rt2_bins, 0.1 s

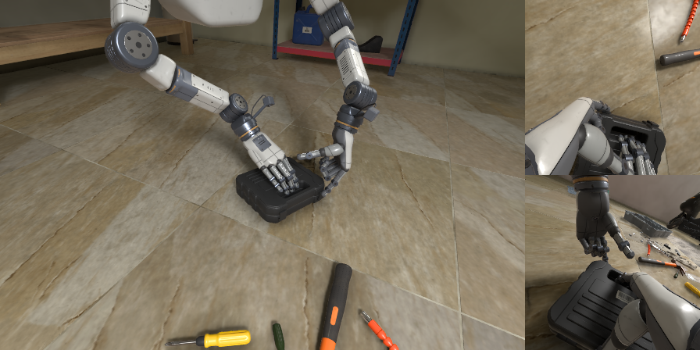R 299 1 46, 6 27 -96, 100 0 6, 96, tips 16 -20 119, 21 114 120, 4 112 122, -13 112 118, -28 110 98. L 391 38 88, -35 -77 -53, -50 -33 80, 74, tips 15 13 123, 17 -109 122, 6 -44 74, -10 -40 66, -21 -39 60. Camera 763 -429 490, -64 51 -57, 61 79 2

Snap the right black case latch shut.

0 128 128 128 128 128 128 0 128 128 128 128 128 128 128 128 128 128 128 128 128 128 128 125 129 128 128 128 128 63 128 128 128 128 129 128 128 128 128 128 128 128 128 128 128
